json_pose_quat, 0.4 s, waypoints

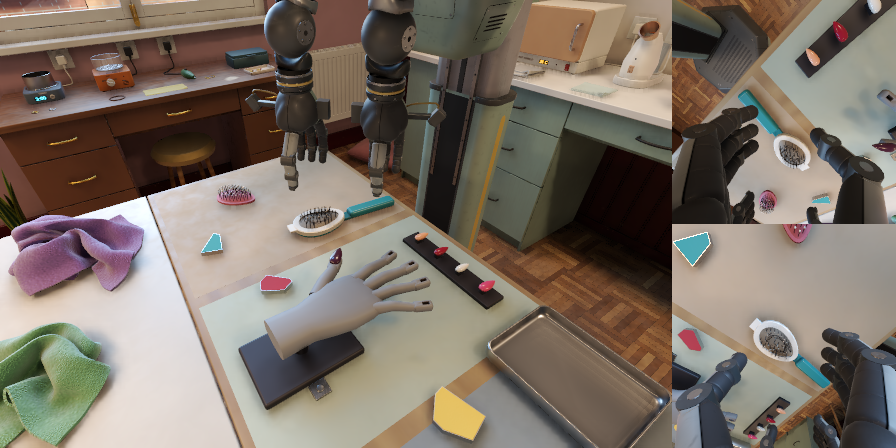R 492 83 924, -1 -2 -100, -78 -62 2, 86, tips 0 -53 145, 23 51 147, 0 51 147, -23 51 147. L 393 195 921, -4 -4 -100, 77 63 -6, 60, tips 0 40 145, 23 -38 147, 0 -38 147, -23 -38 147. Base. Camera 792 620 1252, -45 -65 -61, -81 59 -3
{"right": {"position": [0.492, 0.083, 0.924], "rotation": [0.009, 0.900, -0.435, 0.000], "gripper": 0.086, "thumb": [0.000, -0.053, 0.145], "index": [0.023, 0.051, 0.147], "middle": [0.000, 0.051, 0.147], "ring": [-0.023, 0.051, 0.147]}, "left": {"position": [0.393, 0.195, 0.921], "rotation": [0.010, -0.428, -0.903, 0.029], "gripper": 0.060, "thumb": [0.000, 0.040, 0.145], "index": [0.023, -0.038, 0.147], "middle": [0.000, -0.038, 0.147], "ring": [-0.023, -0.038, 0.147]}, "base": [0.000, 0.000, 0.000]}

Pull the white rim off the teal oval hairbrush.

{"right": {"position": [0.494, 0.104, 0.889], "rotation": [0.012, 0.972, -0.235, 0.001], "index": [0.023, 0.051, 0.146], "middle": [0.000, 0.051, 0.146], "ring": [-0.023, 0.051, 0.146]}, "left": {"position": [0.387, 0.178, 0.890], "rotation": [0.005, -0.228, -0.973, 0.038], "thumb": [0.000, 0.039, 0.145]}}
